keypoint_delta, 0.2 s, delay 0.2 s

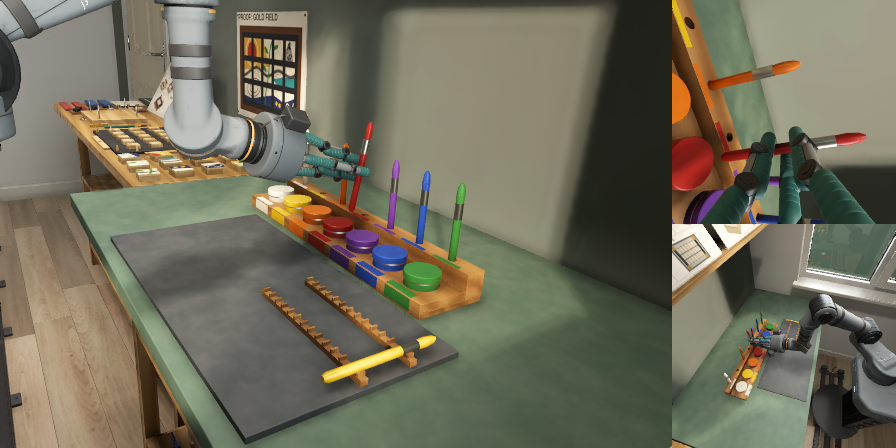R 47 216 883, 80 29 52, -6 -84 55, 19. Base. Camera 1158, 2 34 94, 100 -5 0

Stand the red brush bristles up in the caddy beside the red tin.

R511521518509441516506471492
